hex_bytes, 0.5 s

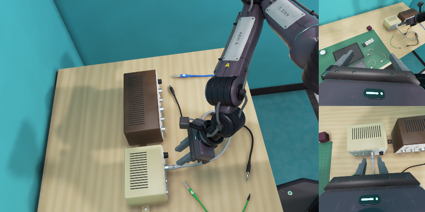R -41 860 410, -62 79 -4, -6 0 100, 33. L 196 640 -66, -64 67 36, 49 0 87, 110. Camera 1787, -10 82 56, 99 12 0

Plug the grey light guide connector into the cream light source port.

8928857007B1818809B458007F98067FF800801000
